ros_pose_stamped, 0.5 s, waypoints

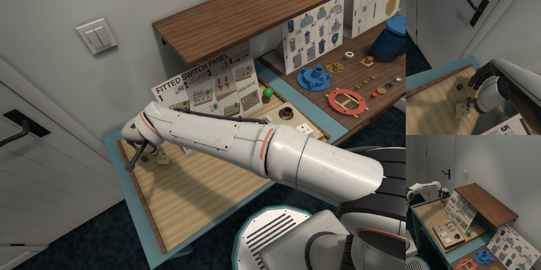R 656 376 101, 3 -2 -100, 87 49 1, 32, tips 21 40 176, 33 93 178, 9 93 178, -14 57 94, -31 56 85. Base. Camera 261 285 701, 49 -17 -85, -46 -89 -9
pose: {position: {x: 0.6556, y: 0.3757, z: 0.1007}, orientation: {x: 0.504, y: 0.864, z: -0.001, w: 0.016}}
gripper: {position: 0.0322}
thumb: {thumb_x: 0.0210, thumb_y: 0.0396, thumb_z: 0.1763}
index: {index_x: 0.0334, index_y: 0.0930, index_z: 0.1781}
middle: {middle_x: 0.0091, middle_y: 0.0933, middle_z: 0.1779}
ring: {ring_x: -0.0138, ring_y: 0.0570, ring_z: 0.0940}
little: {little_x: -0.0305, little_y: 0.0555, little_z: 0.0845}
base: {forward: 0.0000, left: 0.0000, turn_left: 0.000}

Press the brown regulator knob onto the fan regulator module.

pose: {position: {x: 0.6773, y: 0.3985, z: 0.0613}, orientation: {x: 0.501, y: 0.865, z: 0.010, w: 0.009}}
thumb: {thumb_x: 0.0212, thumb_y: 0.0395, thumb_z: 0.1763}
index: {index_x: 0.0333, index_y: 0.0929, index_z: 0.1778}
ring: {ring_x: -0.0138, ring_y: 0.0570, ring_z: 0.0943}
little: {little_x: -0.0303, little_y: 0.0556, little_z: 0.0848}
base: {forward: 0.0000, left: -0.0003, turn_left: 0.000}
